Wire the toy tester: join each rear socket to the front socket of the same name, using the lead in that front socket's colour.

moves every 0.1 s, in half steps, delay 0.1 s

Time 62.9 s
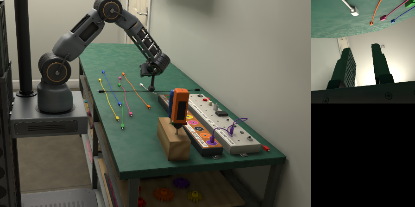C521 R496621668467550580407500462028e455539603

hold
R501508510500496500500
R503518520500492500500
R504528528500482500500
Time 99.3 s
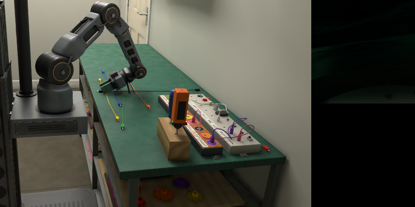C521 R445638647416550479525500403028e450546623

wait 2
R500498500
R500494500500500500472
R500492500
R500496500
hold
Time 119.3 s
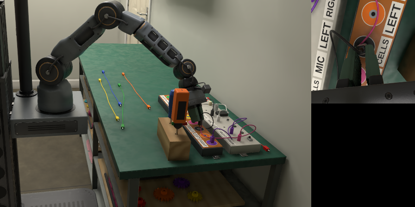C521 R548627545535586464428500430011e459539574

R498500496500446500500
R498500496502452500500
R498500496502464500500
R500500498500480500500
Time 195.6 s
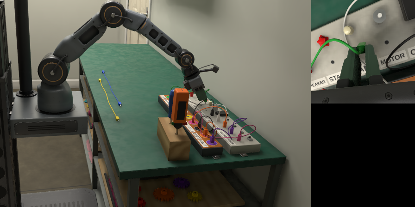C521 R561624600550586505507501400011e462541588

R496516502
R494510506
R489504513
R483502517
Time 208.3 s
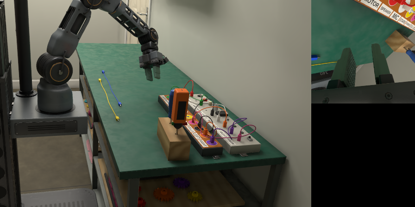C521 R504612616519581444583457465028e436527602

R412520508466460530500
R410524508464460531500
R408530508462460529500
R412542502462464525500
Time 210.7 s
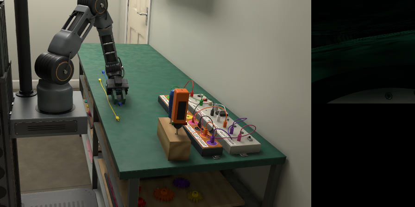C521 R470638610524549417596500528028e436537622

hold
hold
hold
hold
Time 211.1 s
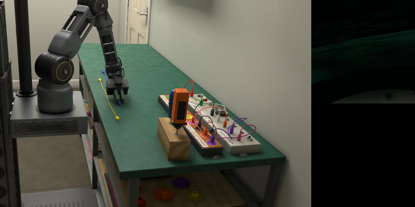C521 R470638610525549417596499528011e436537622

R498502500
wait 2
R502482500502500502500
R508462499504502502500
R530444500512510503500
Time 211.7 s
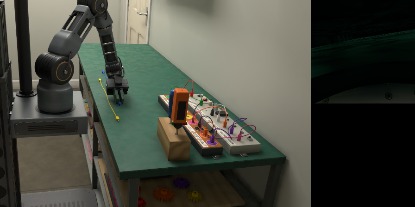C521 R471637610525550417596500528011e436536621

R554436500523520506500
R564448500532530506500
R566462499540534505500
R562474502544536503500
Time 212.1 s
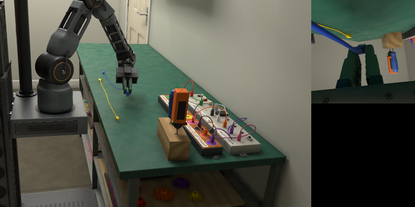C521 R482624610508566426599500511011e436528606

R560476500546538499500
R558478500546538495500
R558478500546538493500
R556478498545538491500
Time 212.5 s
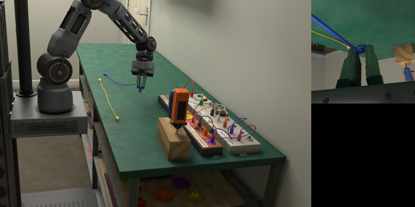C521 R495619610492588453598500482011e438527598

R556478498545538487500
R556478498543538483500
R554478500541538479500
R554478500539538477500
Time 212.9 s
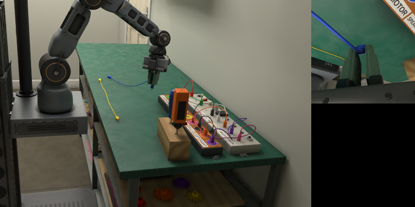C521 R508614609494599487589500455011e439526591

R554478500538538473500
R556480498536538471500
R554486498534538470500
R554504500532538468500
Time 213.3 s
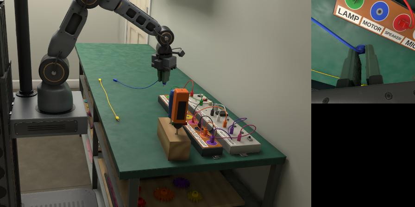C521 R520609609514598515572500431011e437525587

R548528501528534468500
R530558500518526475500
R512576501511518481500
R500568500
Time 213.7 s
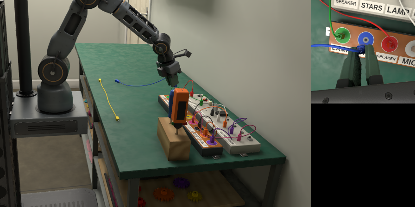C521 R529617609539589526555500416011e440526586

R496546500
R496524500500500500500
hold
hold
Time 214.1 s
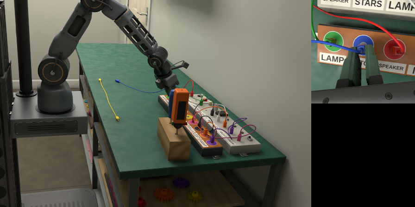C521 R529626609542587526553500415011e443528587

hold
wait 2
R502502500
R502504502502500498500
R500508500
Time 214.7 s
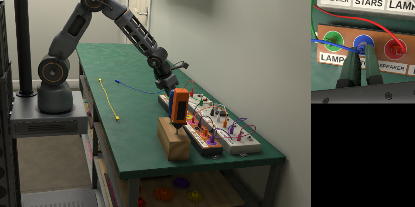C521 R529626609542587526553500415011e443528587

R498508500500500500500
R500510500
R500512500
R500514500
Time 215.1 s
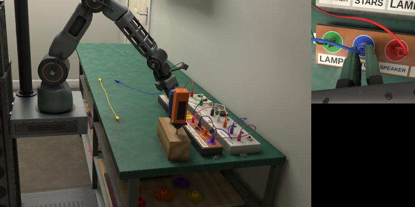C521 R529628609542587526553500415011e445528587

R500518500
R500524500
R500530500
R500528500
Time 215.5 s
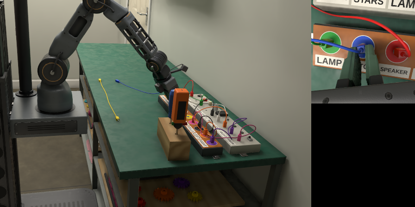C521 R529629609543586527553500415011e446529587

R498520498
R498508500
R498498500
R498496500
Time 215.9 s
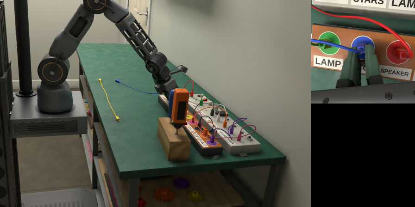C521 R529630609543586526553500415011e446529587

hold
hold
R500496500500500500517
hold
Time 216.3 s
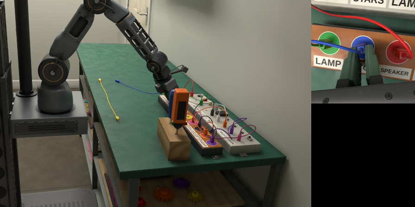C521 R529630609542587526553500415011e446529587

hold
hold
hold
hold
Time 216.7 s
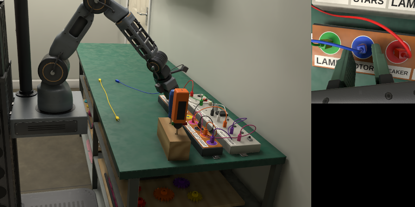C521 R529630609542587526553500415028e446529587

R496490496
R489472493
R481446491500502502500
R475424490496506506500
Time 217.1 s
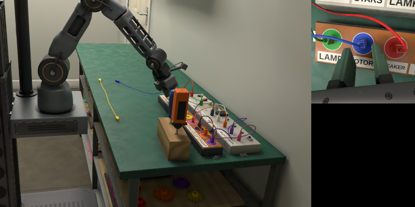C521 R526623608542587526552500415028e440526586

R466422498493512513500
R461436515491518519500
R458458535488524525500
R455480549486532533500
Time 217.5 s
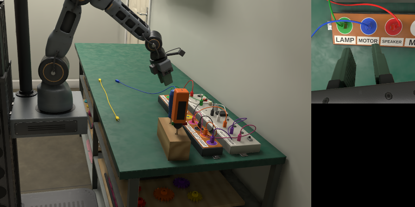C521 R518609611533593515541501409028e429522587

R456494559485538537500
R458502561487540541500
R458504563491542545500
R456506563495544546500
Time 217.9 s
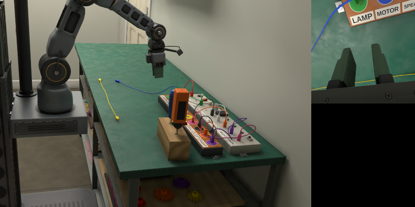C521 R508609624505600500512500401028e435525593

R456506563499544548500
R456506565503542548500
R456506565507542548500
R454506563511544545500
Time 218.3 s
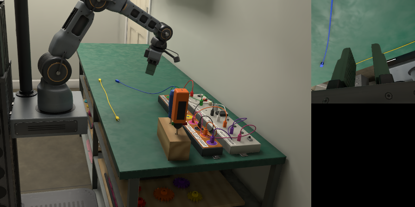C521 R499610638470595505480499402028e444530600

R456506561515544543500
R456508561519544543500
R456508563523544542500
R454506563527544542500
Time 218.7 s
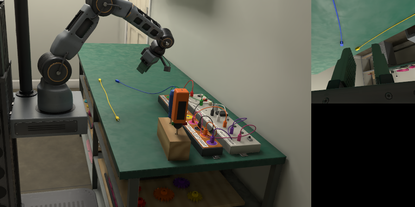C521 R489612652447579530450499414028e448533602

R452508565529544538500
R447512572530542532500
R445518574526536524500
R445530572519526517500
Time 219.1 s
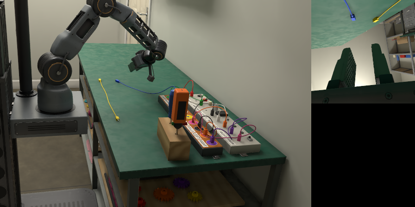C521 R479614665443559557429499429028e448534603

R456536559513516511500
R473536538
R487526519
hold
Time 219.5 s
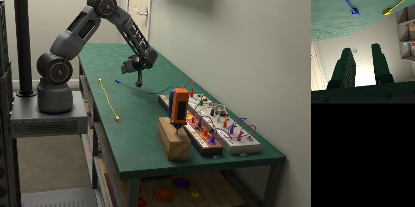C521 R470621676444550566423499436028e448536609

hold
hold
hold
R501506508500496500500
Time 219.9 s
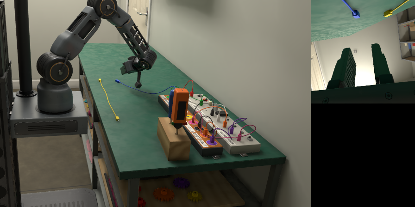C521 R470621676445550567423499436028e448536609

R501514518500490500500
R504520524500474500500
R504520524502458500500
R504522524502456500500
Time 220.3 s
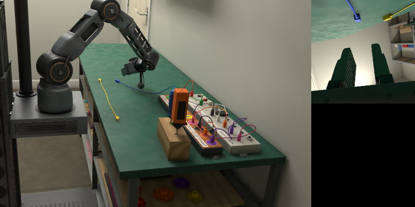C521 R471625681433550555436500423028e453544616

R504522522500464500500
R501520520500478500500
R499520516500492500500
R497512508
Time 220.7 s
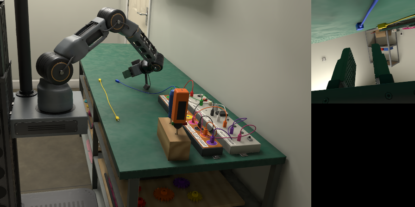C521 R471630685424550542452500413028e457552622

hold
R500500500
hold
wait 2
R490504499500520500500
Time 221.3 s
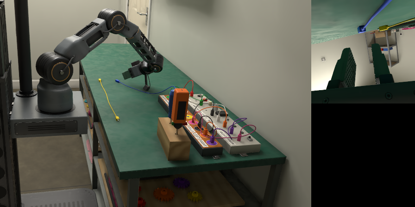C521 R471630685424550542451500413028e457553622

R480506499500536500500
R478506502500532500500
R478512508500522500500
R475518516500516498500
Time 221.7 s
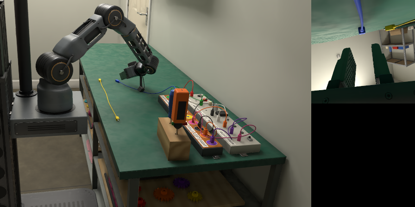C521 R467632686434550557434500425028e453546620

R471522522500514498500
R474522524500508500500
R479520519
R489516511
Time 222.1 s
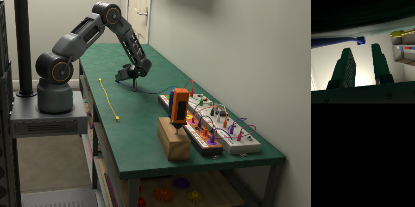C521 R461636691439550562429500430028e451547623

R496512502500500500472
R500506500
hold
hold
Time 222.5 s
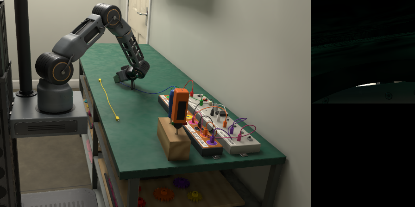C521 R460638692440550562428500430021e451548624

hold
hold
hold
hold
R504482494
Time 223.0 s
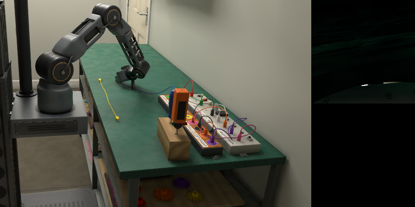C521 R461638692440550562428501430011e451548623

R511460487
R532438468498498496500
R553430448494494494500
R571432431489490489500
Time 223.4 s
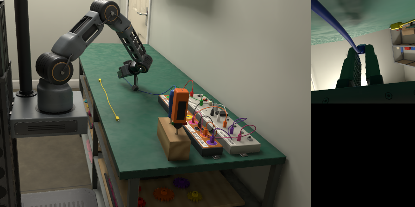C521 R467626685440553560430500429011e449541616

R579444424485486483500
R583454420480480477500
R584460418476476472500
R586466418474474466500
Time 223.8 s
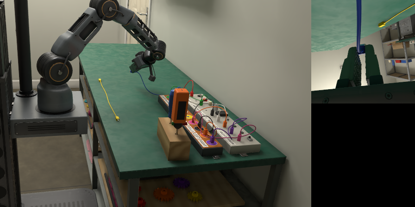C521 R485616668443570544440501420011e450538608

R588468414473472462500
R586472414475472460500
R588474414477472458500
R586478416481472455500
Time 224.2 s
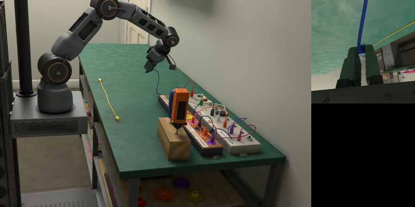C521 R503609649461590519457500410011e451536604

R588480414483472455500
R588480412485472455500
R588482414487472455500
R588486414489472453500
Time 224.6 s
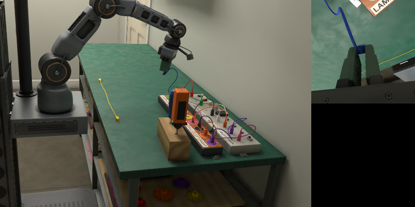C521 R522605630490599504476501403011e450534599

R588488412491472453500
R586492412495472452500
R590496410497472452500
R588504412499474458500
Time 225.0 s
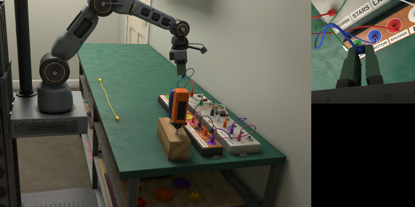C521 R541603611525597501497501400011e449532591

R586514414499476462500
R582534418500482468500
R573556427502486476500
R547580453503490486500
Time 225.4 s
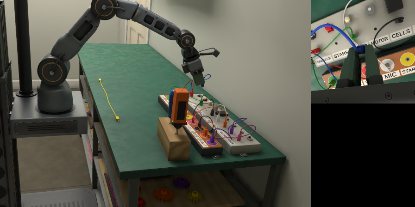C521 R558609593546589506512501401011e456536585

R522590476501496490500
R508574493
R500550500
R498524500
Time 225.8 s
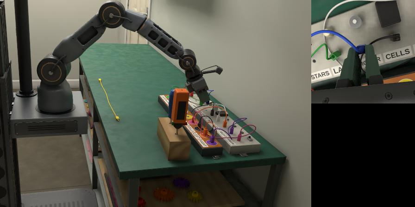C521 R561624590549587507513501401011e462541584

R500508500
R500502500
hold
R500500500
R500492504
